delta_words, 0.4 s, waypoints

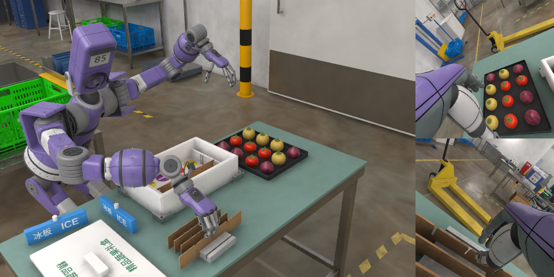R -28 825 1000, 10 99 -9, 74 -14 -65, 14, tips 15 33 124, 21 61 125, 4 61 126, -12 62 122. L 25 603 1689, 0 100 0, -89 0 45, 96, tips 15 12 123, 21 -106 124, 4 -106 125, -13 -107 122. Base. Camera 905, -2 46 89, 100 4 0

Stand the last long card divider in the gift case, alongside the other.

R left 1 down 23 away 1 cw 1 close 1t500499500i500501500m500500500 L right 0
